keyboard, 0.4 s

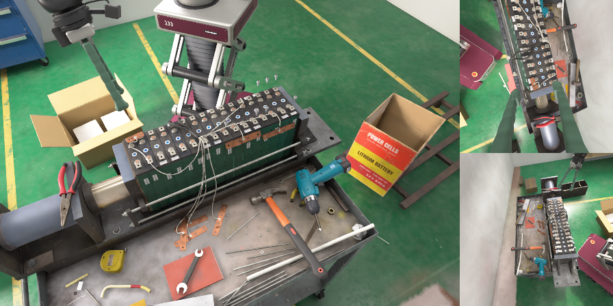R -253 457 507, 25 94 -22, 38 -31 -87, 72. Camera 825, -1 80 60, 100 1 0

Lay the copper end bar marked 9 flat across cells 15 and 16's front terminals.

esc
